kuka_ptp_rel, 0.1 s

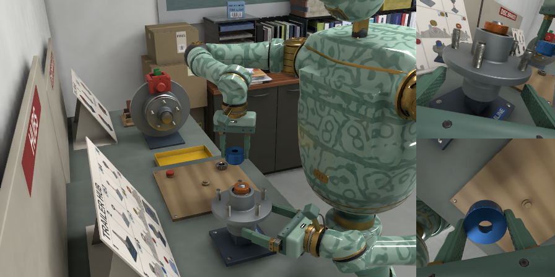R joints 97 40 -91 130 123 -108 -108, 353 -133 138, 1 0 -100, 80 -60 1, 53. L joints -2 20 -5 115 -100 62 -89, 420 105 84, 44 -90 -4, -90 -44 0, 110. Torso joints 334. Base. Camera 862 765 664, -39 -82 -42, -90 44 -4

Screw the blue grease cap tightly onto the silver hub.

R: PTP_REL {A1 1.39, A2 -3.91, A3 0.65, A4 -3.62, A5 2.24, A6 -1.23, A7 -2.32}
R: GRIP(43.4)
L: PTP_REL {A1 1.23, A2 -0.78, A3 -1.19, A4 -0.89, A5 -0.74, A6 -0.51, A7 0.45}
L: GRIP(80.0)
